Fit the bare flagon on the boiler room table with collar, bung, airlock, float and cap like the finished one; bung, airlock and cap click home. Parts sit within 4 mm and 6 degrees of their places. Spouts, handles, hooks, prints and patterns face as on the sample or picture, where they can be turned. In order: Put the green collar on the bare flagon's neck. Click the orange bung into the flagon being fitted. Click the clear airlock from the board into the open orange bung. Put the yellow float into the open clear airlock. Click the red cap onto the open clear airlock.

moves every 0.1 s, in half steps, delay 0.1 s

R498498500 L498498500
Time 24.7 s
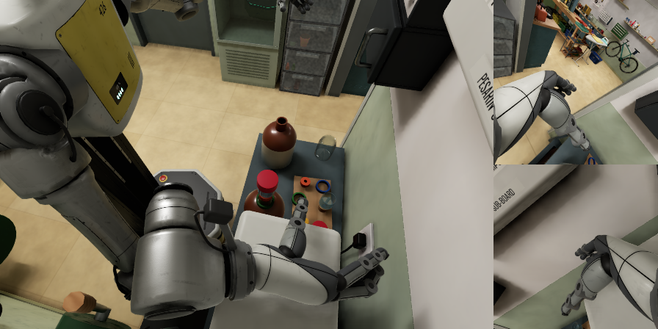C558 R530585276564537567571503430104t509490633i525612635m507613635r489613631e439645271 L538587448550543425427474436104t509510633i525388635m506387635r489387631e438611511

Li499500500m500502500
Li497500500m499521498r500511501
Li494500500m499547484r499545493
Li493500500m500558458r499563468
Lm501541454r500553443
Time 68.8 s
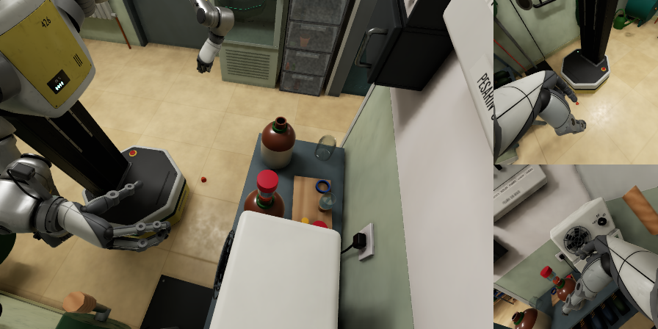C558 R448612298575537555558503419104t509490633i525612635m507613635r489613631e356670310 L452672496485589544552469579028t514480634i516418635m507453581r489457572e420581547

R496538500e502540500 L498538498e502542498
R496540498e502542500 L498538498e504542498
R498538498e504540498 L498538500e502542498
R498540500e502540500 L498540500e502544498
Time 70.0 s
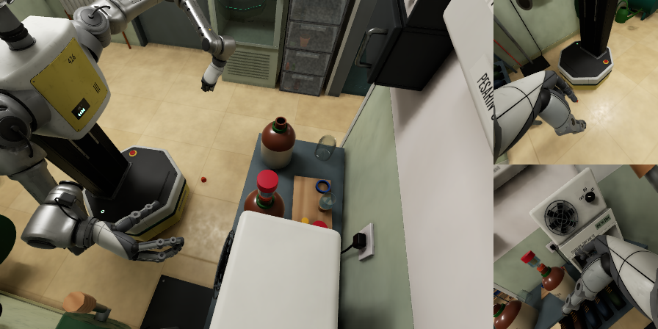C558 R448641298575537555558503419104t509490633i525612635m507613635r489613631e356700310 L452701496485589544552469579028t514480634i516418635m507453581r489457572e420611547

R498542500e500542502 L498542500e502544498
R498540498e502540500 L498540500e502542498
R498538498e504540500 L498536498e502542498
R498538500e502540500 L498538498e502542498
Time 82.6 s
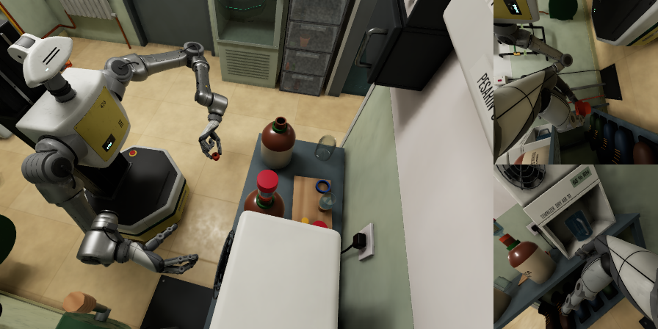C558 R448682298575537555558503419104t509490633i525612635m507613635r489613631e358742308 L461723407539560430588500548014t515470634i517427635m507451568r489453560e432680532

R498462500e500464502 L498462500t503472490e500464498
R498454500e502458500 L500456500t503472490e502460498
R498450500e504454498 L500450500t503472490e502456498
R498446500e507452493 L498446500t503472490e502454500
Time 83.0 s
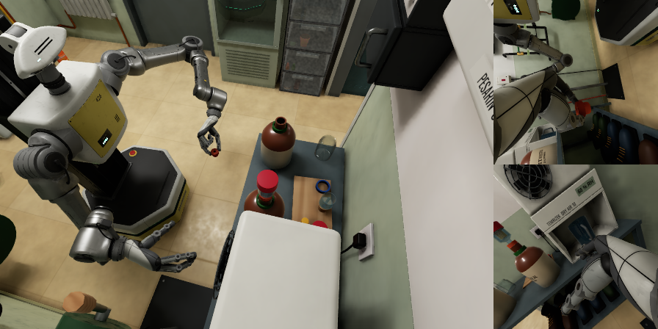C558 R448673298575537555558503419104t509490633i525612635m507613635r489613631e358732308 L461714407539560430587500548014t515470634i517427635m507451568r489453560e432670532

R498448500e507454495 L498448500t503472490e502456500
R498456500e502458500 L498456500t503472490e500460498
R498458500e500458500 L500456500t503472490e500460498
R498456500e500460500 L498458500t503472490e500460498
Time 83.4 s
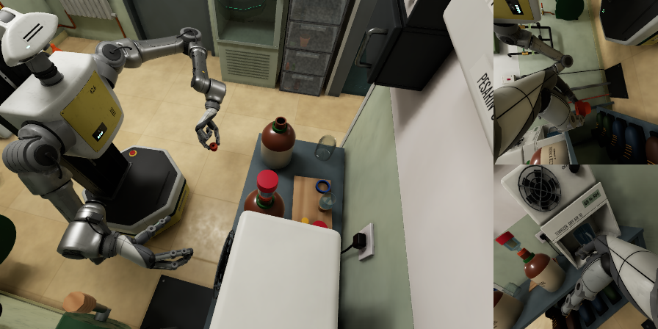C558 R448663298575537555558503419104t509490633i525612635m507613635r489613631e359724307 L461704407539560430588500548014t515470634i517427635m507451568r489453560e432662532

R498456500e502458500 L498458500t503472490e500460498
R498460502e500460504 L498460500t503472490e500462498
R498460502e500460502 L500458500t503472490e500462498
R498458500e500460502 L500458500t503472490e500462498
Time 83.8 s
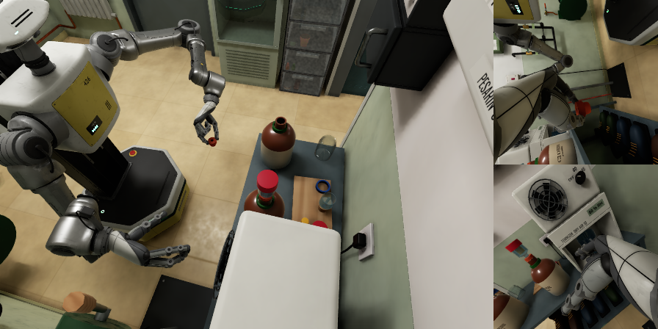C558 R448653298575537555558503419104t509490633i525612635m507613635r489613631e359713307 L461694407539560430588500548014t515470634i517427635m507451568r489453560e432651532

R498456500e502458500 L498456500t504472490e500460500
R498458500e502460502 L498458500t504472490e500460500
R498460500e500460502 L498460500t504472490e500462498
R500456500e502458500 L498456500t504472490e500460498
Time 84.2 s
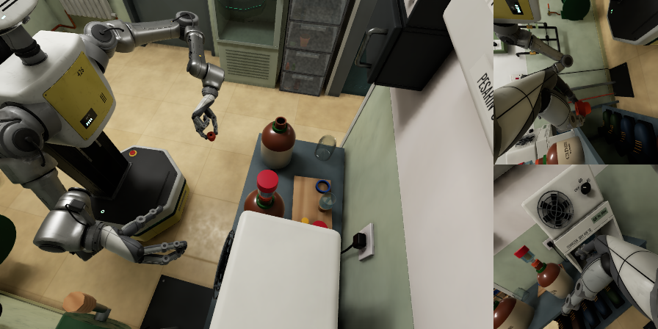C558 R448645298575537555558503419104t509490633i525612635m507613635r489613631e359706307 L461686407539560430587500548014t515470634i517427635m507451568r489453560e432644532

R498456500e502458500 L498456500t504472490e500460500
R498458500e500460502 L498458500t504472490e500460498
R498458500e500458502 L498458500t504472490e500460498
R498454500e502456500 L498454500t504472490e502458498
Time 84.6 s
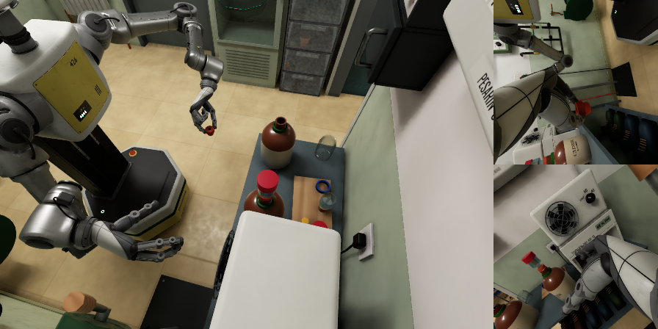C558 R448635298575537555558503419104t509490633i525612635m507613635r489613631e359695307 L461676407539560430588500548014t515470634i517427635m507451568r489453560e432633532

R498454500e502458500 L498454502t504472490e502458498
R498458500e500460502 L498458502t504472490e500460498
R498456500e502458500 L500458500t504472490e502460498
R498456500e502458500 L500458500t504472490e502462498
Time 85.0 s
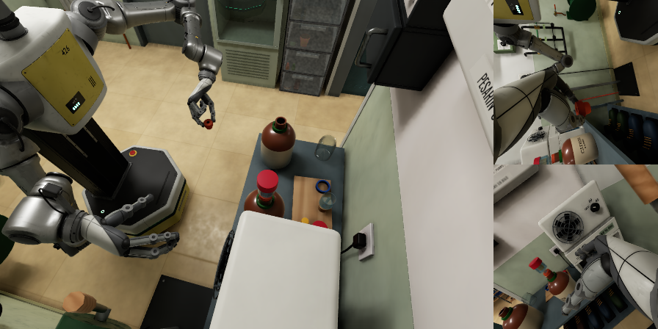C558 R448626298575537555558503419104t509490633i525612635m507613635r489613631e359685307 L461667407539560430588500548014t515470634i517427635m507451568r489453560e432623532

R498456500e502458500 L498456500t504472490e502460498
R498460502e500460502 L498458500t504472490e502462498
R498458502e502460502 L498456500t504472490e502462498
R498460500e500460502 L498458500t504472490e500462498
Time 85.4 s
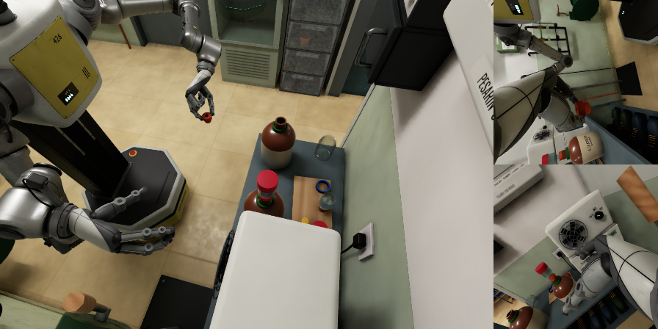C558 R448617298575537555558503419104t509490633i525612635m507613635r489613631e359676307 L461657407539560430588500548014t515470634i517427635m507451568r489453560e432614532

R498458500e500460502 L498460500t504472490e502462498
R498456500e504458500 L498456500t504472490e502460498
R498456500e504458500 L498456500t504472490e502460498
R498458500e500460502 L498458500t504472490e500462498
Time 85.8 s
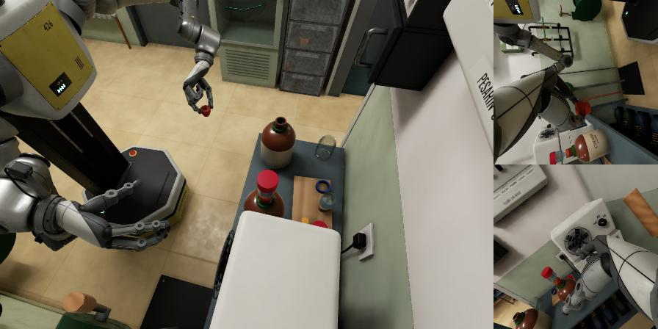C558 R448607298575537555558503419104t509490633i525612635m507613635r489613631e359667307 L461648407539560430588500548014t515470634i517427635m507451568r489453560e432605532

R496456500e502458502 L498456500t504472490e500460498
R496456500e502458502 L498456500t504472490e502460498
R498456500e502458500 L498458500t504472490e502460498
R498460500e500460502 L498460500t504472490e502462498
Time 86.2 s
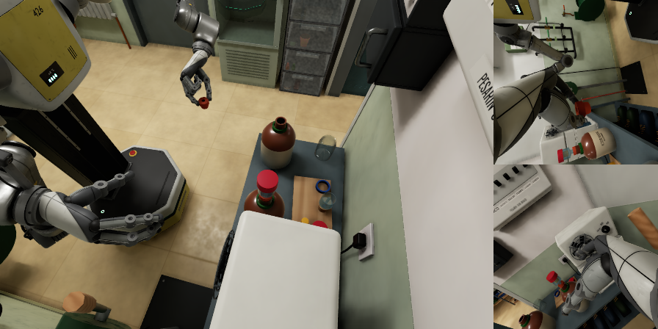C558 R448598298575537555558503419104t509490633i525612635m507613635r489613631e359658307 L461639407539560430588500548014t515470634i517427635m507451568r489453560e432596532

R498458500e502460500 L498458500t504472490e500460498
R498458500e502460500 L498458500t504472490e500462498
R498462500e498462504 L498462500t504472490e500464498
R498470502e493466511 L498470500t504472490e500466498
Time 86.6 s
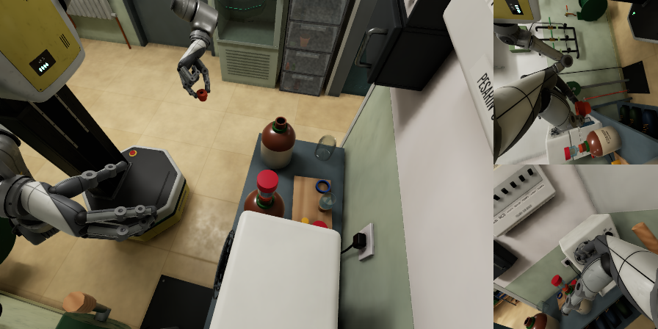C558 R448591298575537555558503419104t509490633i525612635m507613635r489613631e358651307 L461631407539560430587500548014t515470634i517427635m507451568r489453560e432589532

R498476502e497474508 L498476500t504472490e500474498
R498484500e500484502 L496482500t504472490e500486498
R498490500e504492500 L496490500t504472490e500494498
Lt504472490
